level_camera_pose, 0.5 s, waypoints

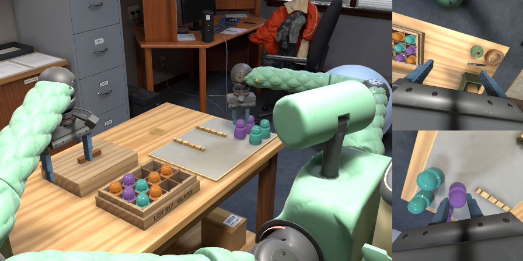R 175 796 1735, 0 100 0, -99 0 -13, 40. L -320 557 968, 0 100 0, -58 0 -81, 110. Base. Camera 883, -1 43 90, 100 2 0
R544699684500600500401500487040 L420639492500600500442500419110 B500500500

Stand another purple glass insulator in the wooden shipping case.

R539677675500600500401500487030
